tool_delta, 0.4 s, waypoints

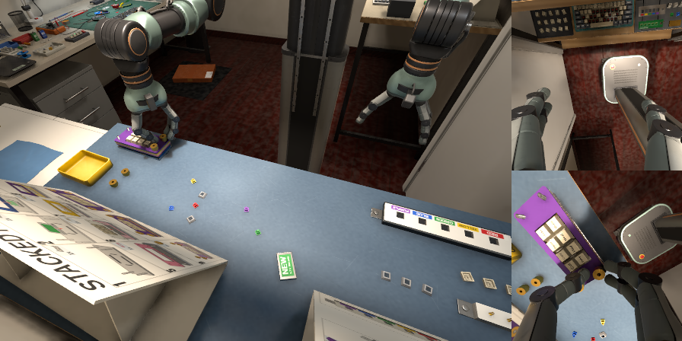R -258 423 508, 0 100 0, 81 0 58, 20, tips 0 -19 145, 12 18 146, -12 19 147. L 322 409 501, 0 100 1, -87 -1 49, 126, tips 0 75 145, 12 -74 147, -12 -74 147. Base. Camera 471, -2 75 67, 100 3 0

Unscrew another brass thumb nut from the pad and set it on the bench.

R501500494500500546500t500501500i500500500m500499500 L500500500 B500500500
